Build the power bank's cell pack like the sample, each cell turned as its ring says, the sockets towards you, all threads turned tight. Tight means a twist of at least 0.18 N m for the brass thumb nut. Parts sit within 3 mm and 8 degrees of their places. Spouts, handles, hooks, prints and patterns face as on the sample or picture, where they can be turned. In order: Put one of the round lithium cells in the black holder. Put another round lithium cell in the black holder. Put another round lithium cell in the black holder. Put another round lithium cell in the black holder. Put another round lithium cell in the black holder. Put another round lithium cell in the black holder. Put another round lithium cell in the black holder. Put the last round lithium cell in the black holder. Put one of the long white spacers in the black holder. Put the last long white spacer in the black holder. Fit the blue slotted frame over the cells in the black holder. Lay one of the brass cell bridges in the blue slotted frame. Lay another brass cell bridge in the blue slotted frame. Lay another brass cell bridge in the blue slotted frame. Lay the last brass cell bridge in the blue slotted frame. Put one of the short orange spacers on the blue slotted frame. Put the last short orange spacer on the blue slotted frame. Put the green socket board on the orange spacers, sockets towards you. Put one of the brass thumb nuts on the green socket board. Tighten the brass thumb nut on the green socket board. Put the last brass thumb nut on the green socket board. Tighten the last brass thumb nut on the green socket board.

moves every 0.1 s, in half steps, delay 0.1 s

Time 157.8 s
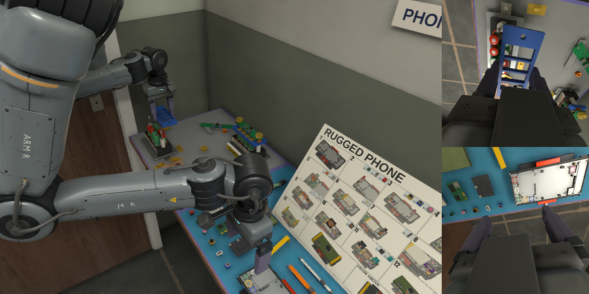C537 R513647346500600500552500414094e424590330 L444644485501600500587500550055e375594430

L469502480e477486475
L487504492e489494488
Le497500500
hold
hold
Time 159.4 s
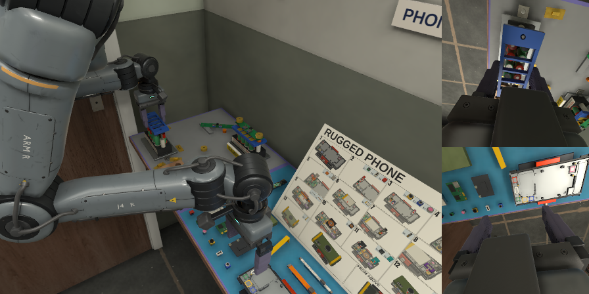C537 R513647346500600500552500414094e424590330 L438650482500600500586500552055e368592424

L500526500
L500532500
L500540500500500500504
L499536498500500500510
L499526498500500500509
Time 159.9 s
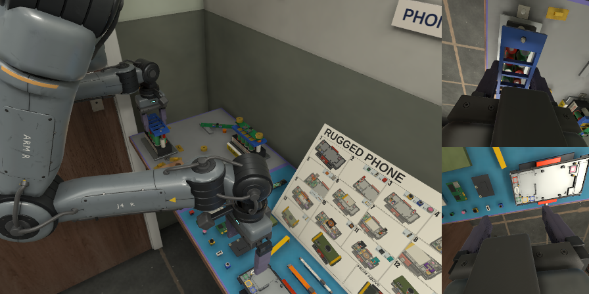C537 R513647346500600500552500414094e424590330 L438654482500600500585500552056e370592423

hold
hold
hold
hold
hold
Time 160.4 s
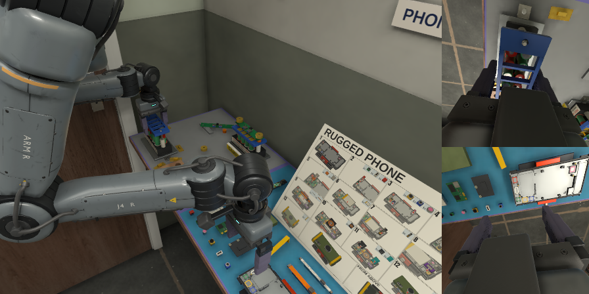C537 R513647346500600500552500414094e424590330 L438657482500600500585500552065e370592423

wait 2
L500484500
L504468495500504500478
L519462479500514500500
L535464463500526500465
L546468455500532500500
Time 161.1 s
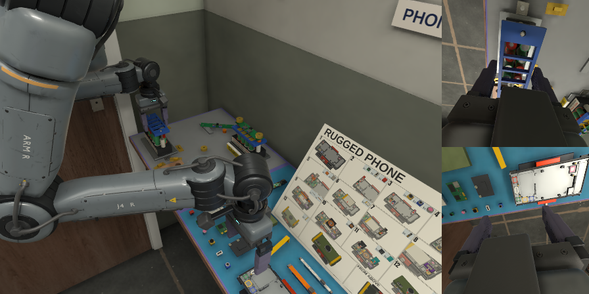C537 R513647346500600500552500414094e424590330 L440651480500600500588500548065e368592425

L559470451500536497500
L575474437497540495500
L580484436497540495500
L545516456499532498500
L526546472499526498500
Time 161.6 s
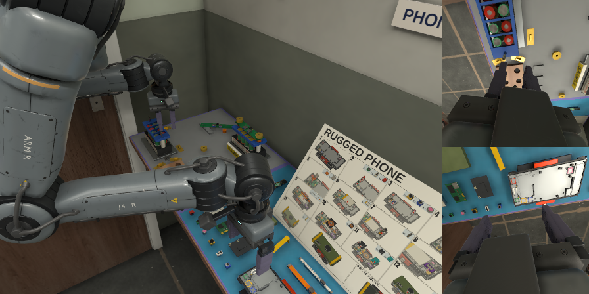C537 R514647345500600500552500414094e424590330 L454645465499600500598501518030e368593436

L518546480
L509520491499504498500
hold
hold
hold
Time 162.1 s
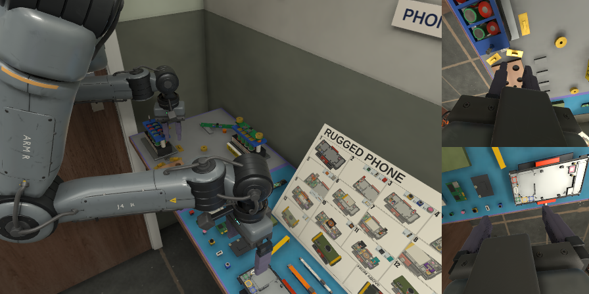C537 R513647346500600500552500414094e424590330 L458652462500600500600500506030e371594437

hold
L500510500
L500524500
L502538499
L502546499
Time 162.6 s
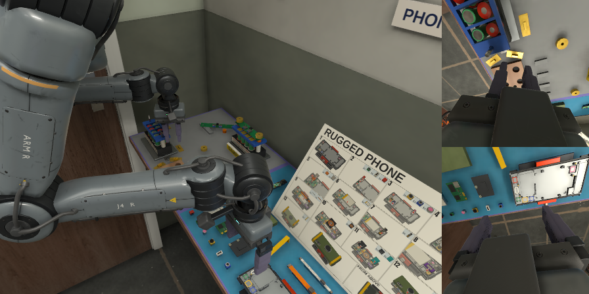C537 R513647346500600500552500414094e424590330 L458655462500600500600500506030e371594437

L502540499
L500528497
L500514497
L500504500
hold
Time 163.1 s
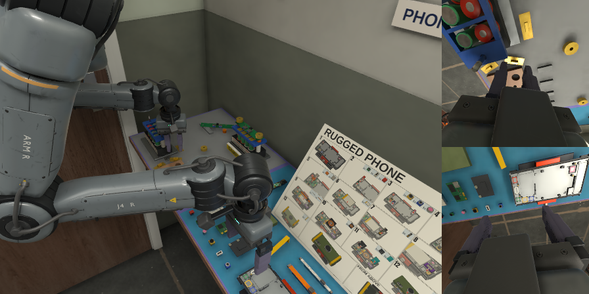C537 R513647346500600500552500414094e424590330 L458664461500600500600500506030e372595437

hold
L500502500504500502500
L500506500508500504500
L501512502511500505500
L498520501512500506500
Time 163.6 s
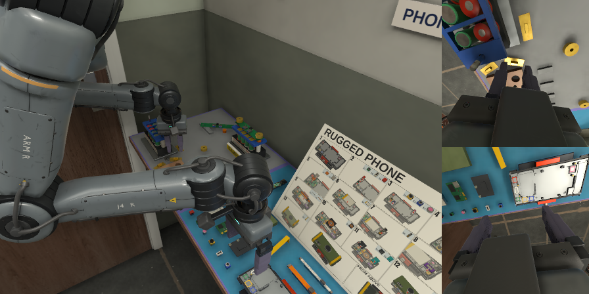C537 R513647346500600500552500414094e424590330 L458665461498600504600502507030e371595441

L497528502508500504500
L498532504
L498532501
L498526501
L500514503
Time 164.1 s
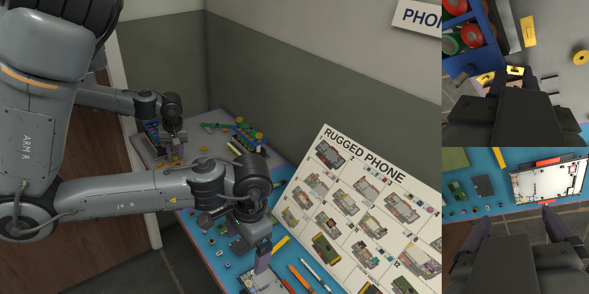C537 R513647346500600500552500414094e424590330 L457673462495600509600504507030e373595448

hold
hold
L500500497500500500481
hold
L500500500
hold
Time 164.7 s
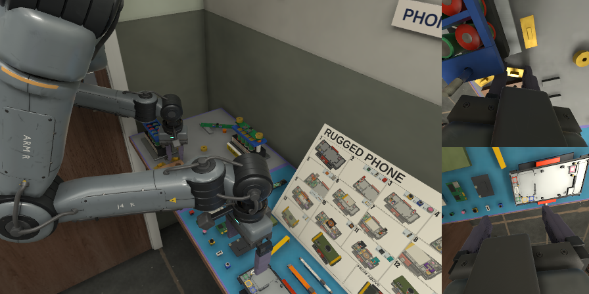C537 R513647346500600500552500414094e424590330 L457674462496600509600504507030e373595448

hold
hold
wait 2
L500482500
L500462500
L498436501
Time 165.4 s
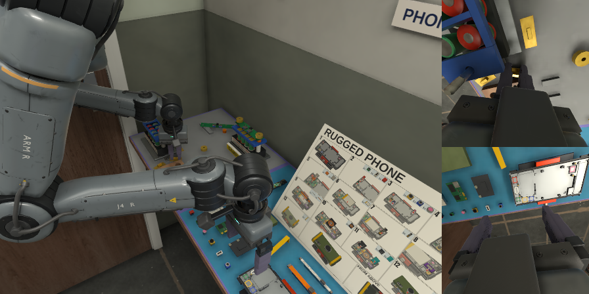C537 R513647346500600500552500414094e424590330 L458672462496600509600504507015e373595448

L498414504
L496406515498494501500
L491412533497488500500
L483428559496480498500
L473450580496472498500
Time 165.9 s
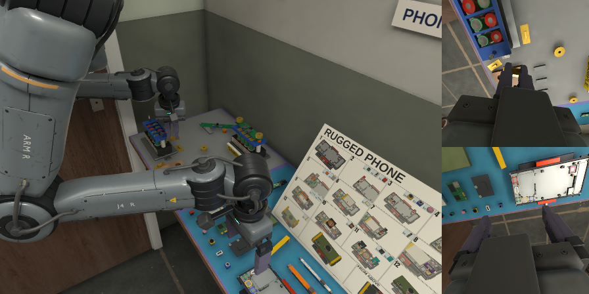C537 R513647346500600500552500414094e424590330 L457650466496600507599503511015e369594449

L454484581496466498500
L439512573495464496500
L425526560497466495500
L424528549498470497500
L438524534499478498500
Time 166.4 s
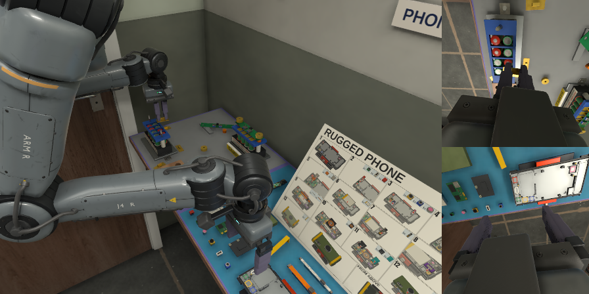C537 R513647346500600500552500414094e424590330 L443646485499600501591501540015e370594432

L458516520499484498500
L479508508
L494504502
hold
hold
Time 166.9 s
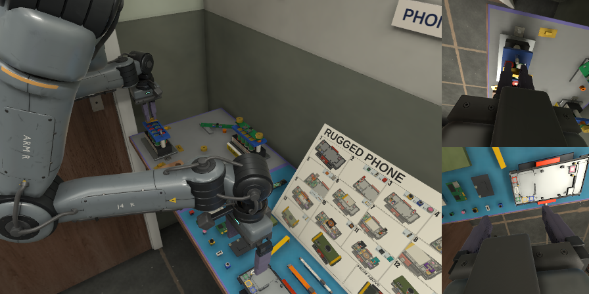C537 R513647346500600500552500414094e424590330 L433650490500600500586500551015e373593423

L500510500
L500522500
L500522500
L500516500
L501508502
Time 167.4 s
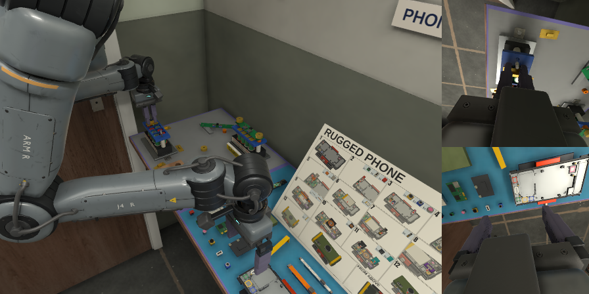C537 R513647346500600500552500414094e424590330 L433654490500600500586500551015e374593423

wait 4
L500500500500500500510
L500500500500500500508
hold
hold
hold
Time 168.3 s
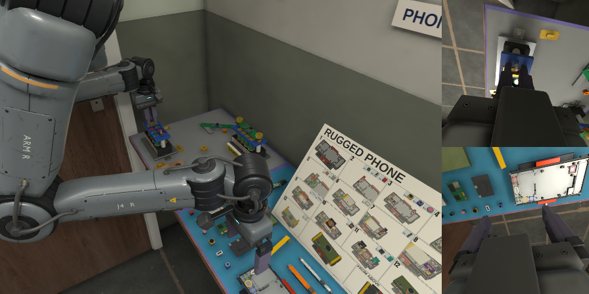C537 R513647346500600500552500414094e424590330 L433655491500600500586500551019e375593422

hold
hold
hold
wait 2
L499486498
L502470496500504500504
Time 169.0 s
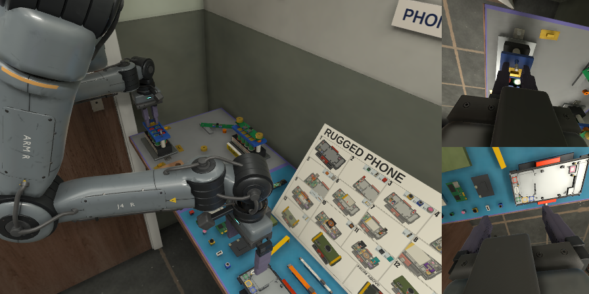C537 R513647346500600500552500414094e424590330 L433655491500600500586500551023e375593422

L510472493500516500500
L515484487500528500507
L518492485500534500500
L520498483500536500500
L520500483500538500500
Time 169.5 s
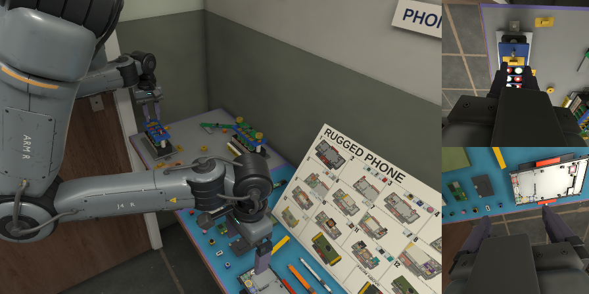C537 R513647346500600500552500414094e424590330 L436649488500600500594500535030e372593424

L521500485500538500500e506502498
L521500488500536500500e509502499
L521502488500536500500e508502504
L522502489500536500500e507504507
L521500492499536498500e510504507
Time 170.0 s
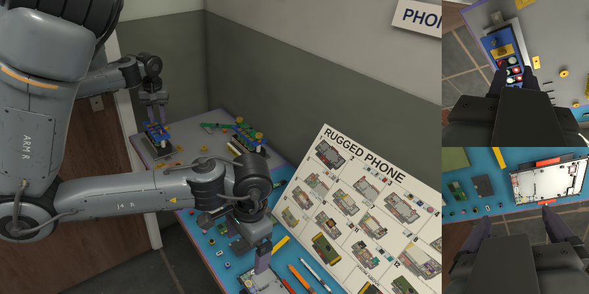C537 R513647346500600500552500414094e424590330 L442649484500600501600500499030e372593425

L523502494499536498500e513504508
L524504495500536500500e515506507
L524504495500536500500
L523504498500536500500
L523506498500536500500
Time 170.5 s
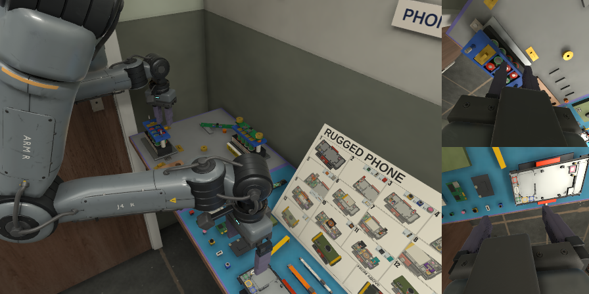C537 R513647346500600500552500414094e424590330 L448650482500600500593500464030e376595428

L523508498500536500500
L524512500500536500500
L526518502500536500500
L524524503500536500500
L524530503500536500500
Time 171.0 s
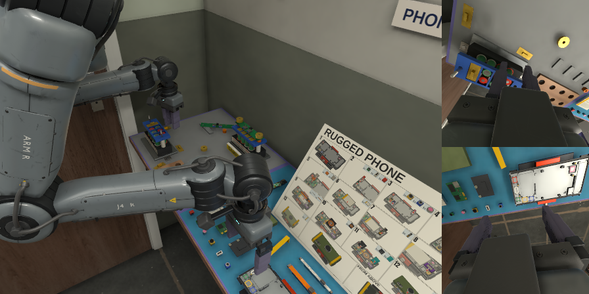C537 R513647346500600500552500414094e424590330 L455653482500600500575500434030e380596431

L523534505500534500500
L522534507500532500500
L518526505500524500500
L512518504499516498500
L506510501499508498500
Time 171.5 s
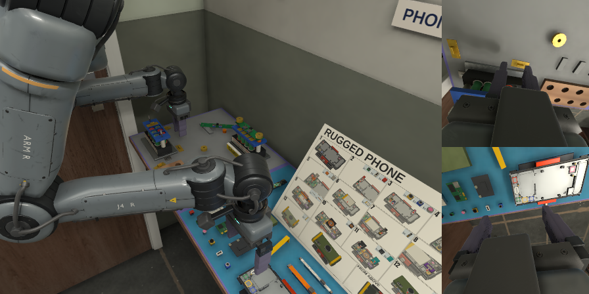C537 R513647346500600500552500414094e424590330 L461662483500600500552500414030e385598437

L502502499500502500500
hold
L498500501
hold
hold
L499502491501498504500
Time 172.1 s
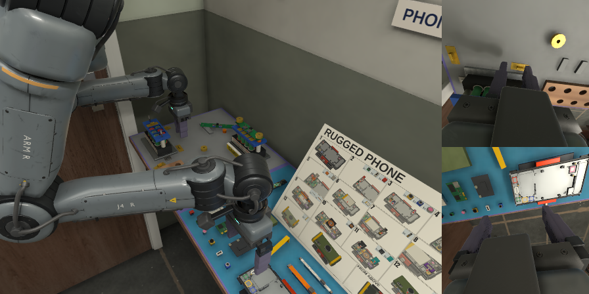C537 R513647346500600500552500414094e424590330 L461663484500600500549500413030e385598437

L496506483503496508500
L492514474504494512500
L488520469503492515500
L491528480
L495534493
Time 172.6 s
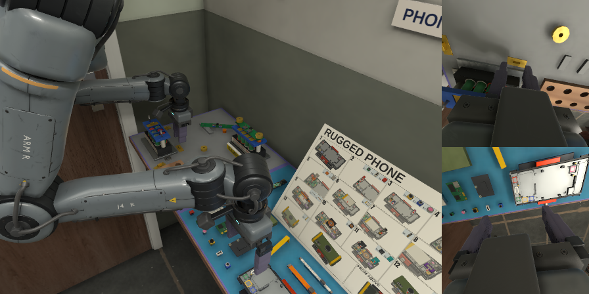C537 R513647346500600500552500414094e424590330 L460666478491600502552507415030e382598442

L496532501500500500500
L498526501
L500514500
L500504500500500500500
hold
